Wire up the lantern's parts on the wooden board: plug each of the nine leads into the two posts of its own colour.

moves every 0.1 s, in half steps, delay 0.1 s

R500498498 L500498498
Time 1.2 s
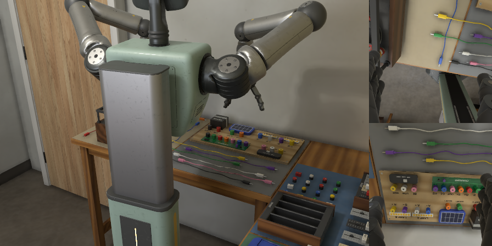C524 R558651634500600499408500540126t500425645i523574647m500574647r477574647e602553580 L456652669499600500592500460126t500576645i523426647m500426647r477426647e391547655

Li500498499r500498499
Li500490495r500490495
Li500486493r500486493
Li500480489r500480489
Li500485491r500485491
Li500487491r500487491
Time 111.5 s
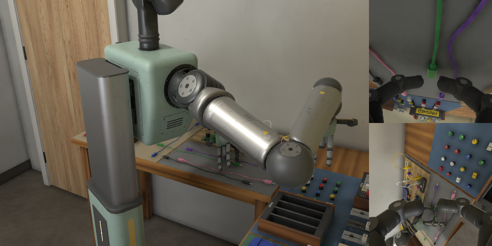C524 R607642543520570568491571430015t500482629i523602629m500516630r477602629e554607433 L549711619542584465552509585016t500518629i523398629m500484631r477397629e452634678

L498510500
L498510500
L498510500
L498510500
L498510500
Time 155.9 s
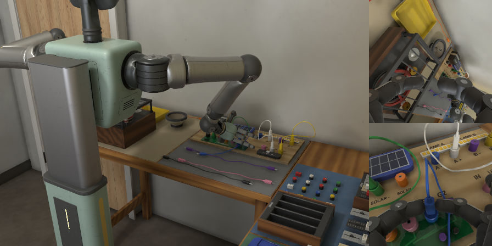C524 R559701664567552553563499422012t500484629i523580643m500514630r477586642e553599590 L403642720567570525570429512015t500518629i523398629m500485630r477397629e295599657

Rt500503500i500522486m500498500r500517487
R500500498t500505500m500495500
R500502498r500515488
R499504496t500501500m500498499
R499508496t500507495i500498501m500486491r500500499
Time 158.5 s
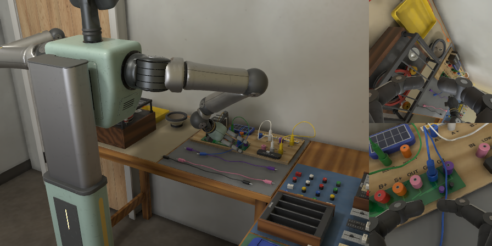C524 R544700653555569547560507420015t500483628i523598633m500515630r477599632e557609572 L403642719567570525570429512015t500518629i523398629m500485630r477397629e295599657

R471490487480514557500r500502498
R465490484479522561500
R461490485479526561500r500502498e502472512
R455492486478530559500r500504497
R453494486478534557500
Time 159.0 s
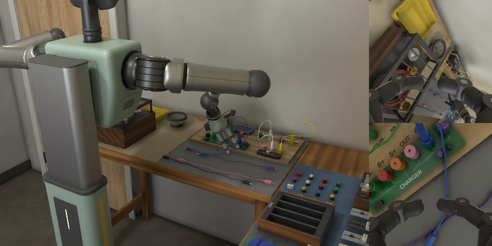C524 R534698649517595525537518409015t500482629i523602629m500515630r477600632e558605572 L403642720567570525570429512015t500518629i523398629m500485630r477397629e295599657

R451498487478536557500r500502498
R451500487478534557500
R455506486476530557500
R457514486474526560500
R465524488475520553500
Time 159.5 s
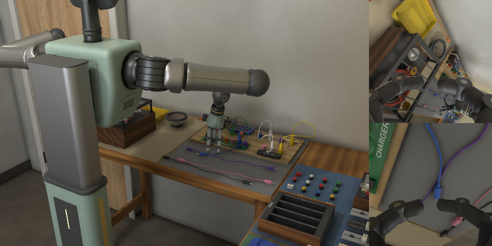C524 R520699645470595505500506400015t500482629i523602629m500515630r477603629e557609574 L403642720567570525570429512015t500518629i523398629m500485630r477397629e295599657

R474534493478516545500
R485536497487508529500
R493532497496502511500
R497520496
R499506496
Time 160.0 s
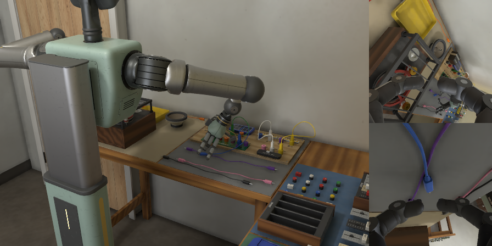C524 R515707644445583497490490401015t500482629i523602629m500515630r477603629e554615579 L403642720567570525570429512015t500518629i523398629m500485630r477397629e295599657

hold
hold
R502508498500498500500
R502518498
R500522498500498500500
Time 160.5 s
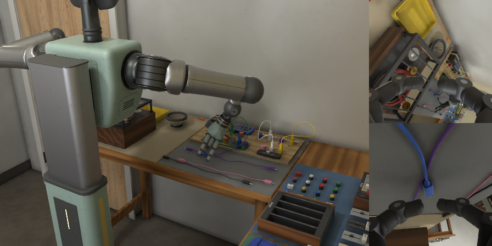C524 R515709644445583497491490401015t500482629i523602629m500515630r477603629e554616580 L403642720567570525570429512015t500518629i523398629m500485630r477397629e295599657

R499522496
R499514492
R500504488
R499498486
R499498486
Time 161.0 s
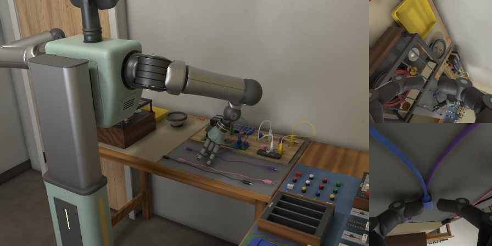C524 R515713642445583496492490401015t500482629i523602629m500515630r477603629e553618579 L403642720567570525570429512015t500518629i523398629m500485630r477397629e295599657

R500498490
hold
hold
hold
hold
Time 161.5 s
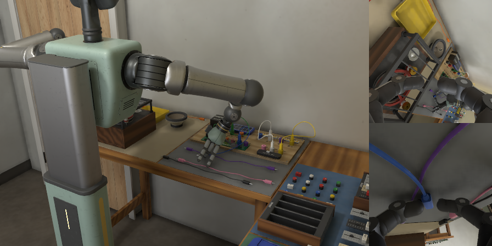C524 R515713641445583496492490401015t500482629i523602629m500515630r477603629e554617578 L403642720567570525570429512015t500518629i523398629m500485630r477397629e295599657

R500502498
R500508500
R500510500
R500510500
R499498496t500499501
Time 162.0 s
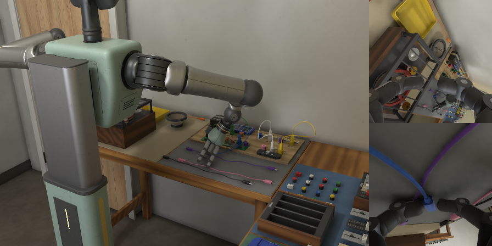C524 R515714642445583497492491401014t500484628i523603629m500515630r477603629e553618579 L403642720567570525570429512015t500518629i523398629m500485630r477397629e295599657

Rt500498502i500499501
Rt500498502
hold
hold
hold
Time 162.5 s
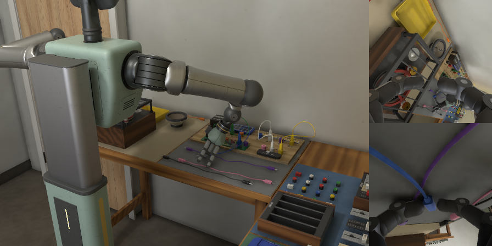C524 R515713641445583497492491401015t500483629i523603629m500515630r477603629e554618578 L403642720567570525570429512015t500518629i523398629m500485630r477397629e295599657

Rt500503500m500497500
R500502498t500505500m500496500
Rm500496500
R499502496t500504500m500495500
Rt500502499m500496498r500499501
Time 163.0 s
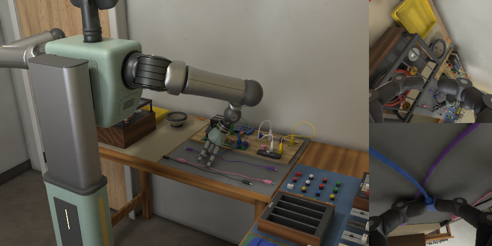C524 R515714642445583497492491401009t500486629i523603629m500512631r477603629e553618578 L403642720567570525570429512015t500518629i523398629m500485630r477397629e295599657

Rt500508495i500495504m500487492r500495504
Rt500513491i500494505m500479485r500494505
Rt500515491i500494505m500477484r500494505
Ri500494505r500494505
Ri500494505r500494505
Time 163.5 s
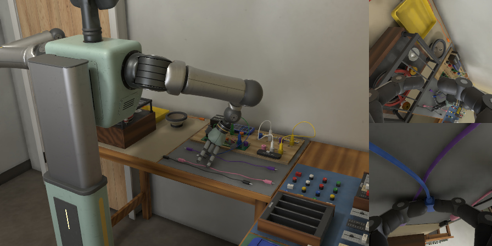C524 R515714641445583496492490401006t500487628i523601631m500511630r477596635e553618578 L403642720567570525570429512015t500518629i523398629m500485630r477397629e295599657

Ri500494505m500477484r500493505
Rt500515490i500494505r500493504
R498496498
R498478498i500494505r500495503
R498452500i500494505r500493504
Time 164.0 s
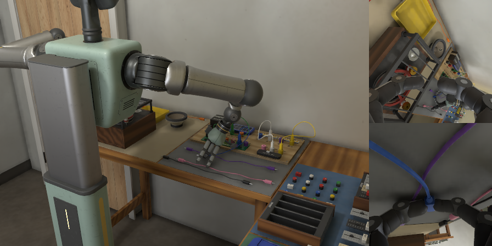C524 R514712641445583496492490401006t500487629i523597634m500511630r477587641e554617578 L403642720567570525570429512015t500518629i523398629m500485630r477397629e295599657

R500416500502500500500t500513492i500494505m500479486r500493504
R502392498505498493500t500510495i500493505m500484491e520440476
R502386498513494479500t500510494r500497501e521428472
R506392501518490466500t500511493m500482488r500498501e517426472
R525406514519486460500t500513492m500479486r500498501e509420494
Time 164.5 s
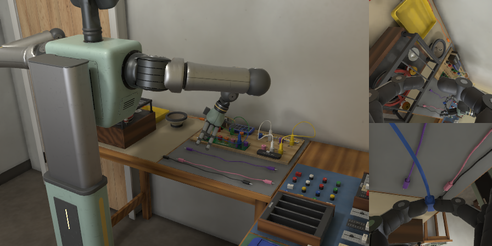C524 R516686642458591502495500400006t500487629i523587642m500511631r477579645e559601570 L403642720567570525570429512015t500518629i523398629m500485630r477397629e295599657

R550424528519484460500t500514491m500478485r500498501e503428508
R572452540517480460500e500450520
R583478544516478463500r500499500e494474523
R588486549516478463500t500515490m500476483e498482521
R590488547516478463500e494486521
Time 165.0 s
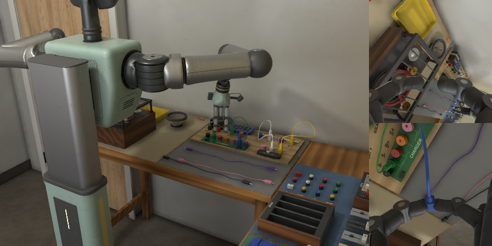C524 R536674653492599513517514403006t500487629i523586642m500511631r477577645e559589574 L403643720567570525570429512015t500518629i523398629m500485630r477397629e295599657

R592486548514476465500
R592490546514476463500m500476482
R588488549515478461500
R588490547515478459500
R590490547516478456500
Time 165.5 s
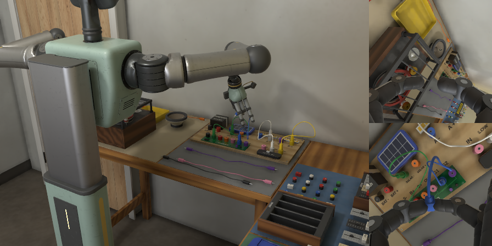C524 R561671667522594527543516411006t500487629i523586642m500511631r477577645e558587577 L403642720567570525570429512015t500518629i523398629m500485630r477397629e295599657

R586492545518482454500
R583502542520484452500
R577520541521486449500e502524498
R563550533521490447500e499538506
R543576525520492454500e495550515
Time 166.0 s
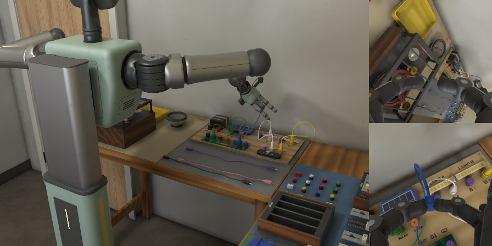C524 R583674679555570547561505421006t500487629i523586642m500511631r477577645e558592577 L403642720567570525570429512015t500518629i523398629m500485630r477397629e295599657

R525592512515496469500
R513586506509498482500
R505562503
R500538500
R500518498
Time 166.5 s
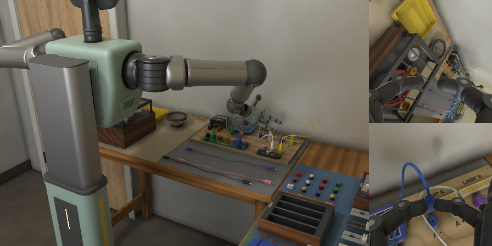C524 R588693682564557552563500422006t500487629i523586642m500511631r477577645e556602583 L403642720567570525570429512015t500518629i523398629m500485630r477397629e295599657

hold
hold
R492500489503500493500
R486504478504500489500
R484510470
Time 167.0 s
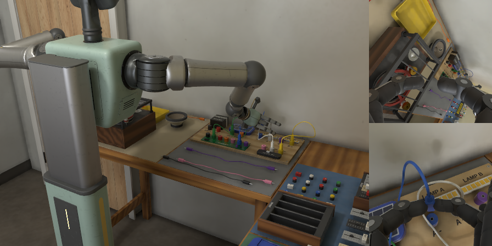C524 R586694680566553553563499422006t500487629i523586642m500511631r477577645e556603582 L403642720567570525570429512015t500518629i523398629m500485630r477397629e295599657

R487516474502500498500
R493526483
R495530493
R490518502
R480506504
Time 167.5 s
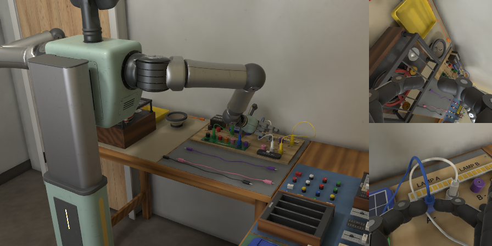C524 R584700677566552553563499422006t500487629i523586642m500511631r477577645e555605583 L403642720567570525570429512015t500518629i523398629m500485630r477397629e295599657

R468498504
R462498505
R463498507
R465496506
R482482501
